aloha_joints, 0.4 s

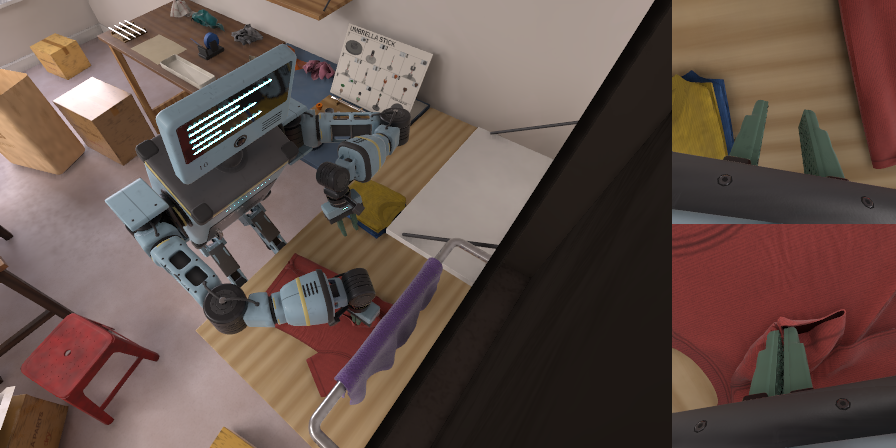R joints 119 6 -90 65 -93 88 -36, 593 -6 828, 0 0 -100, -100 -9 0, 3. L joints 123 46 -81 137 -98 98 -110, 404 172 911, 26 2 -97, -31 -94 -11, 30. Torso joints 335. Base. Camera 848 -311 1854, -42 40 -81, 73 68 -4
[2.141, 0.810, -1.411, 2.395, -1.705, 1.702, -1.916, 0.27, 2.068, 0.096, -1.569, 1.129, -1.624, 1.541, -0.628, 0.03, 0.335, 0.000, 0.000, 0.000]

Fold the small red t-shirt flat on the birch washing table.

[2.140, 0.810, -1.411, 2.394, -1.705, 1.702, -1.917, 0.27, 2.108, 0.117, -1.548, 1.225, -1.653, 1.513, -0.546, 0.05, 0.335, 0.000, 0.000, 0.000]
